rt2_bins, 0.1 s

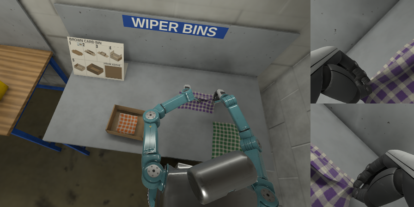R 703 -114 908, 7 0 -100, 100 6 7, 0, tips 16 42 123, 22 56 125, 4 56 124. L 687 115 907, 7 1 -100, -99 -7 -7, 0, tips 16 -42 123, 20 -56 125, 5 -57 124. Base. Camera 29 257 1978, 44 5 -90, 21 -98 5

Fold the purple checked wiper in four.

0 128 128 133 129 125 126 255 128 128 128 128 128 128 128 128 128 128 128 133 128 127 128 254 128 128 128 128 128 128 128 128 128 128 128 128
